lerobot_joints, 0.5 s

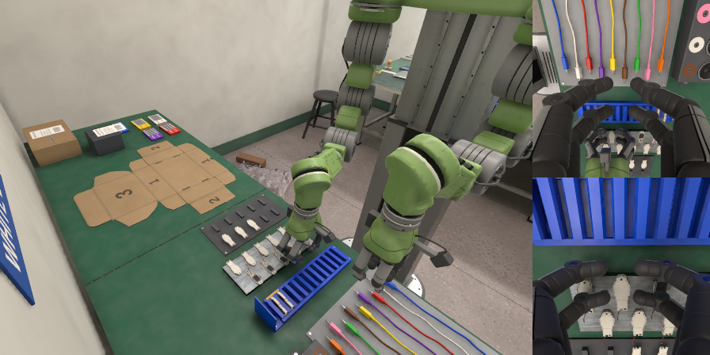R joints -22 -3 44 68 126 140 147, 480 -34 18, 0 0 -100, 100 3 0, 25, tips 19 -21 131, 18 20 131, -18 20 130, -18 -20 131. L joints -3 -12 87 43 106 164 -71, 505 172 162, 0 0 -100, 100 0 0, 18, tips 18 17 147, 18 -17 146, -18 -17 146, -18 17 146. Torso joints 669. Base. Camera 897 277 636, -55 -60 -59, -75 66 2
{"right_j1.pos": -22.3, "right_j2.pos": -2.8, "right_j3.pos": 43.8, "right_j4.pos": 68.2, "right_j5.pos": 126.1, "right_j6.pos": 140.1, "right_j7.pos": 146.8, "right_grip.pos": 20, "right_thumb_x.pos": 18.9, "right_thumb_y.pos": -20.8, "right_thumb_z.pos": 130.5, "right_index_x.pos": 18.4, "right_index_y.pos": 20.4, "right_index_z.pos": 130.6, "right_middle_x.pos": -18.4, "right_middle_y.pos": 20.2, "right_middle_z.pos": 130.5, "right_ring_x.pos": -18.4, "right_ring_y.pos": -20.2, "right_ring_z.pos": 130.9, "left_j1.pos": -3.3, "left_j2.pos": -11.8, "left_j3.pos": 87.1, "left_j4.pos": 42.9, "left_j5.pos": 105.8, "left_j6.pos": 164.2, "left_j7.pos": -71.2, "left_grip.pos": 14, "left_thumb_x.pos": 18.4, "left_thumb_y.pos": 17.0, "left_thumb_z.pos": 146.7, "left_index_x.pos": 18.4, "left_index_y.pos": -16.9, "left_index_z.pos": 146.4, "left_middle_x.pos": -18.4, "left_middle_y.pos": -16.9, "left_middle_z.pos": 146.4, "left_ring_x.pos": -18.4, "left_ring_y.pos": 17.0, "left_ring_z.pos": 146.4, "t1.pos": 668.6, "forward.pos": 0.0, "left.pos": 0.0, "turn_left.pos": 0.0}

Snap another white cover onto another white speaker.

{"right_j1.pos": -22.2, "right_j2.pos": -3.1, "right_j3.pos": 45.1, "right_j4.pos": 68.0, "right_j5.pos": 125.0, "right_j6.pos": 141.6, "right_j7.pos": 145.7, "right_grip.pos": 20, "right_thumb_x.pos": 18.9, "right_thumb_y.pos": -20.7, "right_thumb_z.pos": 130.5, "right_index_x.pos": 18.4, "right_index_y.pos": 20.5, "right_index_z.pos": 130.5, "right_middle_x.pos": -18.4, "right_middle_y.pos": 20.5, "right_middle_z.pos": 130.6, "right_ring_x.pos": -18.4, "right_ring_y.pos": -20.1, "right_ring_z.pos": 131.0, "left_j1.pos": -3.3, "left_j2.pos": -11.8, "left_j3.pos": 87.1, "left_j4.pos": 42.9, "left_j5.pos": 105.8, "left_j6.pos": 164.2, "left_j7.pos": -71.2, "left_grip.pos": 15, "left_thumb_x.pos": 18.4, "left_thumb_y.pos": 17.0, "left_thumb_z.pos": 146.9, "left_index_x.pos": 18.4, "left_index_y.pos": -17.3, "left_index_z.pos": 146.5, "left_middle_x.pos": -18.4, "left_middle_y.pos": -17.3, "left_middle_z.pos": 146.5, "left_ring_x.pos": -18.4, "left_ring_y.pos": 17.3, "left_ring_z.pos": 146.5, "t1.pos": 668.6, "forward.pos": 0.1, "left.pos": 0.0, "turn_left.pos": 0.0}
